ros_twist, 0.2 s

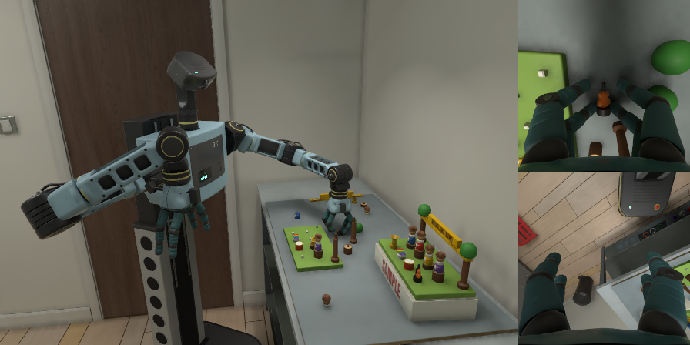R 280 -370 270, 0 0 -100, 0 100 0, 112, tips 19 -66 131, 19 66 131, -19 66 131, -19 -66 131. L 498 247 28, 0 0 -100, 84 55 0, 33, tips 19 25 131, 19 -25 131, -19 -16 130, -19 16 130. Base. Camera 762 -957 652, -41 86 -30, 91 42 -5

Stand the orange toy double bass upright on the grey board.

right_twist: {linear: {x: 0.000, y: 0.000, z: 0.000}, angular: {x: 0.00, y: 0.00, z: 0.00}}
right_gripper: {position: 0.112}
right_thumb: {thumb_x: 0.000, thumb_y: 0.000, thumb_z: 0.000}
right_index: {index_x: 0.000, index_y: 0.000, index_z: 0.000}
right_middle: {middle_x: 0.000, middle_y: 0.000, middle_z: 0.000}
right_ring: {ring_x: 0.000, ring_y: 0.000, ring_z: 0.000}
left_twist: {linear: {x: -0.002, y: 0.001, z: 0.030}, angular: {x: 0.04, y: -0.01, z: 0.09}}
left_gripper: {position: 0.034}
left_thumb: {thumb_x: 0.000, thumb_y: 0.000, thumb_z: 0.000}
left_index: {index_x: 0.000, index_y: 0.000, index_z: 0.000}
left_middle: {middle_x: 0.000, middle_y: 0.000, middle_z: 0.000}
left_ring: {ring_x: 0.000, ring_y: 0.000, ring_z: 0.000}
cmd_vel: {linear: {x: 0.000, y: 0.000}, angular: {z: 0.00}}
